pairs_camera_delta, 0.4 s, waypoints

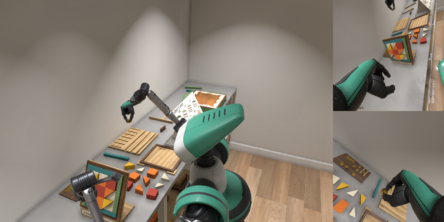R -222 48 1612, 0 90 43, -93 -16 34, 2, tips 15 34 125, 16 58 126, 6 44 66, -10 42 59, -21 41 53. L -273 344 1017, 0 90 43, 36 40 -84, 13, tips 15 -27 125, 15 -67 126, 6 -43 74, -10 -40 66, -21 -39 59. Base. Camera 1089, 0 -90 -43

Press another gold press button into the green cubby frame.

R: position x=+1 y=-1 z=+3 rotation rx=-0.2 ry=+0.0 rz=+0.1 grip=-2 thumb thumb_x=+1 thumb_y=+6 thumb_z=-2 index index_x=+1 index_y=-6 index_z=-2 middle middle_x=+0 middle_y=+0 middle_z=+0 ring ring_x=+0 ring_y=+0 ring_z=+0 little little_x=+0 little_y=+0 little_z=+0 | L: position x=+1 y=-2 z=+3 rotation rx=-0.2 ry=+0.0 rz=+0.1 grip=-1 thumb thumb_x=+0 thumb_y=+0 thumb_z=+0 index index_x=+1 index_y=+0 index_z=+0 middle middle_x=+0 middle_y=+0 middle_z=+0 ring ring_x=+0 ring_y=+0 ring_z=+0 little little_x=+0 little_y=+0 little_z=+0 | base forward=-5 left=-61 turn_left=-1.9
